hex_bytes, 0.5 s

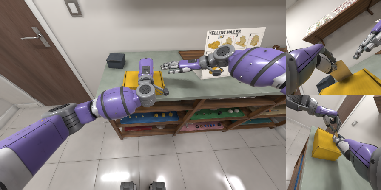R 193 360 428, -25 96 11, -88 -27 39, 29, tips 55 104 75, 27 143 97, 4 153 102, -18 145 97. L 27 299 446, 1 57 82, 3 82 -57, 0, tips 15 -41 124, 24 -53 125, 6 -54 124, -10 -42 59. Base. Head 0 50. Camera 1316, 0 77 64, 100 0 0

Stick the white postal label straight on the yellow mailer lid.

7948408CD7BE854706B158008008008008008008008008008008008007FC9717E1800800800FFF800800800800800800800800800800800800800800800800800
